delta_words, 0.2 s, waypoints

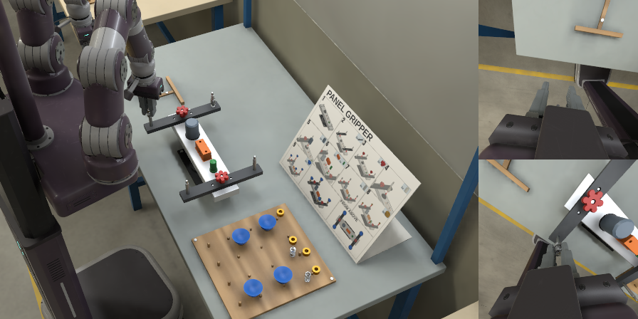R -272 1303 1367, 0 100 0, 96 0 -27, 15. L -492 1282 1614, 0 100 0, 39 0 -92, 37. Base. Camera 1448, 0 74 67, 100 0 0

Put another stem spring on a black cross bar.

R down 10 near 1 close 14 L right 0
